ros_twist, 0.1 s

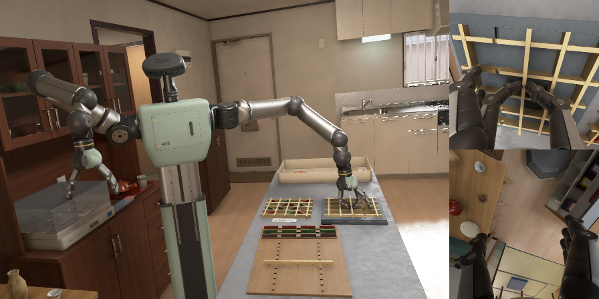R 444 -326 357, 0 0 -100, 0 100 0, 126, tips 0 -75 145, 23 74 147, 0 74 147, -23 74 147. L 275 721 46, 6 11 -99, -48 -87 -13, 0, tips 0 9 144, 23 -77 145, 0 -8 146, -23 -78 145. Base. Camera 1659 -128 687, -96 20 -20, 23 97 -11

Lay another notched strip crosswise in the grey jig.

right_twist: {linear: {x: 0.000, y: 0.000, z: 0.000}, angular: {x: 0.00, y: 0.00, z: 0.00}}
right_gripper: {position: 0.126}
right_thumb: {thumb_x: 0.000, thumb_y: 0.000, thumb_z: 0.000}
right_index: {index_x: 0.000, index_y: 0.000, index_z: 0.000}
right_middle: {middle_x: 0.000, middle_y: 0.000, middle_z: 0.000}
right_ring: {ring_x: 0.000, ring_y: 0.000, ring_z: 0.000}
left_twist: {linear: {x: 0.005, y: -0.003, z: -0.015}, angular: {x: 0.00, y: 0.00, z: 0.00}}
left_gripper: {position: 0.000}
left_thumb: {thumb_x: 0.000, thumb_y: 0.000, thumb_z: 0.000}
left_index: {index_x: 0.000, index_y: 0.000, index_z: 0.000}
left_middle: {middle_x: 0.000, middle_y: 0.000, middle_z: 0.000}
left_ring: {ring_x: 0.000, ring_y: 0.000, ring_z: 0.000}
cmd_vel: {linear: {x: 0.000, y: 0.000}, angular: {z: 0.00}}
